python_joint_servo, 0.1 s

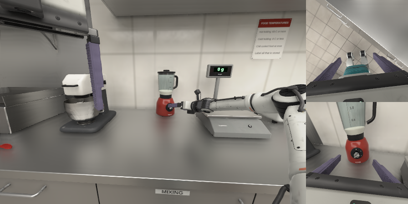R joints -10 115 -16 78 58 3 78, 593 -704 992, 91 -27 -31, -35 -90 -26, 128. L joints 148 -10 -107 41 149 -115 57, 369 -49 1177, 0 0 -100, 0 -100 0, 128. Torso joints 217. Camera 140 -62 1235, 72 -64 -26, -66 -75 0
right.servo_j([-0.181, 1.999, -0.282, 1.357, 1.008, 0.046, 1.365])
right.gripper.move(0.128)
left.servo_j([2.576, -0.180, -1.860, 0.724, 2.596, -2.009, 0.995])
left.gripper.move(0.128)
torso.move(0.217)

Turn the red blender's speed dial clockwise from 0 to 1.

finish()
